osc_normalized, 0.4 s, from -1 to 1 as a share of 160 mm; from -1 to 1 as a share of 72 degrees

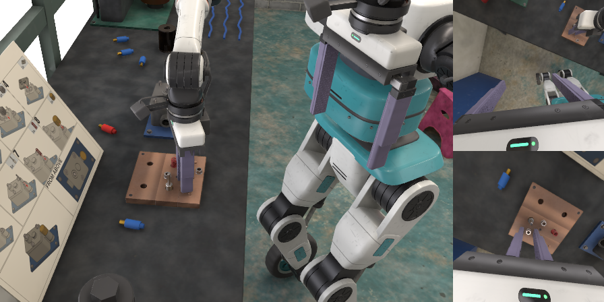R 511 43 31, 0 0 -100, -19 -98 0, 26. L 370 310 305, 0 0 -100, 0 -100 0, 128. Base. Camera 802 740 727, -37 -68 -63, -90 44 6

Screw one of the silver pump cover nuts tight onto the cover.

[0.000, 0.000, 0.000, 0.000, 0.000, 0.000, 1.00, 0.000, 0.000, 0.000, 0.000, 0.000, 0.000, -1.00, 0.000, 0.000, 0.000]
